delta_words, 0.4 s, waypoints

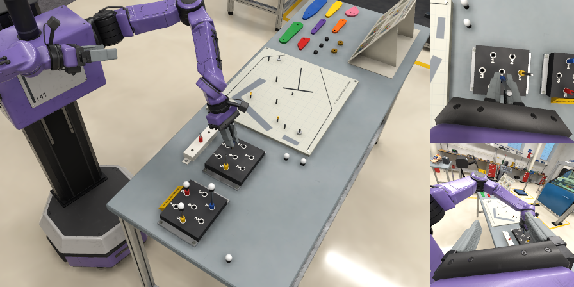R -308 674 942, 84 25 49, 55 -40 -73, 94. L 49 971 875, 30 92 -25, -64 0 -77, 13. Base. Camera 1869, 0 75 66, 100 0 0

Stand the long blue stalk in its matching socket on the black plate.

R right 0 L right 61 down 13 near 12 ccw 4 close 13
